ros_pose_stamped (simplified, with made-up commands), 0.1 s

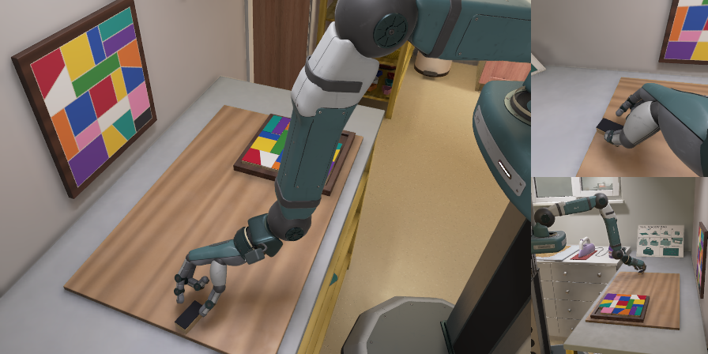R 644 188 51, 30 58 -75, 90 -44 1, 21, tips 15 22 124, 15 72 125, 6 44 74. Base. Camera 492 621 746, 3 -75 -66, -100 -5 0
pose: {position: {x: 0.6436, y: 0.1876, z: 0.0510}, orientation: {x: -0.794, y: -0.496, z: -0.302, w: 0.179}}
gripper: {position: 0.0208}
thumb: {thumb_x: 0.0153, thumb_y: 0.0220, thumb_z: 0.1244}
index: {index_x: 0.0155, index_y: 0.0721, index_z: 0.1254}
middle: {middle_x: 0.0064, middle_y: 0.0436, middle_z: 0.0744}
base: {forward: 0.0000, left: 0.0000, turn_left: 0.000}

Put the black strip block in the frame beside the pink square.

pose: {position: {x: 0.6473, y: 0.1950, z: 0.0490}, orientation: {x: -0.795, y: -0.492, z: -0.304, w: 0.185}}
gripper: {position: 0.0210}
thumb: {thumb_x: 0.0149, thumb_y: 0.0223, thumb_z: 0.1245}
index: {index_x: 0.0154, index_y: 0.0722, index_z: 0.1253}
middle: {middle_x: 0.0064, middle_y: 0.0437, middle_z: 0.0747}
